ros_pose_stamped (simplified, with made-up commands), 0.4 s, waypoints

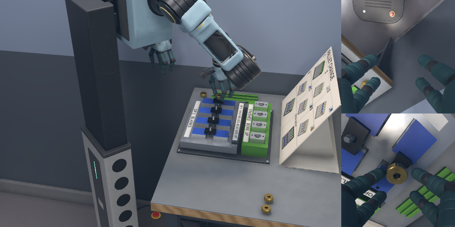R 371 -64 51, 10 -1 -99, 11 99 0, 34, tips 19 -25 131, 19 25 131, -19 24 131, -19 -25 131. L 242 182 104, 0 0 -100, -8 100 0, 52, tips 19 34 131, 19 -34 131, -19 -34 131, -19 34 131. Base. Camera -548 -1219 922, 42 72 -55, 85 -52 -3
right_pose: {position: {x: 0.3709, y: -0.0637, z: 0.0513}, orientation: {x: 0.056, y: 0.997, z: -0.004, w: 0.053}}
right_gripper: {position: 0.0340}
right_thumb: {thumb_x: 0.0186, thumb_y: -0.0249, thumb_z: 0.1309}
right_index: {index_x: 0.0186, index_y: 0.0253, index_z: 0.1309}
right_middle: {middle_x: -0.0186, middle_y: 0.0245, middle_z: 0.1309}
right_ring: {ring_x: -0.0186, ring_y: -0.0250, ring_z: 0.1310}
left_pose: {position: {x: 0.2422, y: 0.1821, z: 0.1040}, orientation: {x: 0.038, y: -0.999, z: 0.000, w: 0.001}}
left_gripper: {position: 0.0516}
left_thumb: {thumb_x: 0.0187, thumb_y: 0.0339, thumb_z: 0.1314}
left_index: {index_x: 0.0186, index_y: -0.0340, index_z: 0.1310}
left_middle: {middle_x: -0.0186, middle_y: -0.0338, middle_z: 0.1311}
left_ring: {ring_x: -0.0186, ring_y: 0.0337, ring_z: 0.1310}
base: {forward: 0.0000, left: 0.0000, turn_left: 0.000}

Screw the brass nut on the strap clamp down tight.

right_pose: {position: {x: 0.3636, y: -0.0477, z: 0.0520}, orientation: {x: -0.459, y: 0.887, z: 0.027, w: 0.052}}
right_gripper: {position: 0.0336}
right_thumb: {thumb_x: 0.0186, thumb_y: -0.0248, thumb_z: 0.1309}
right_index: {index_x: 0.0186, index_y: 0.0245, index_z: 0.1309}
right_middle: {middle_x: -0.0186, middle_y: 0.0247, middle_z: 0.1310}
right_ring: {ring_x: -0.0186, ring_y: -0.0246, ring_z: 0.1311}
left_pose: {position: {x: 0.2425, y: 0.1822, z: 0.1039}, orientation: {x: 0.038, y: -0.999, z: -0.001, w: 0.001}}
left_gripper: {position: 0.0515}
left_index: {index_x: 0.0186, index_y: -0.0338, index_z: 0.1310}
left_middle: {middle_x: -0.0186, middle_y: -0.0341, middle_z: 0.1312}
left_ring: {ring_x: -0.0186, ring_y: 0.0340, ring_z: 0.1310}
base: {forward: 0.0000, left: 0.0000, turn_left: 0.001}
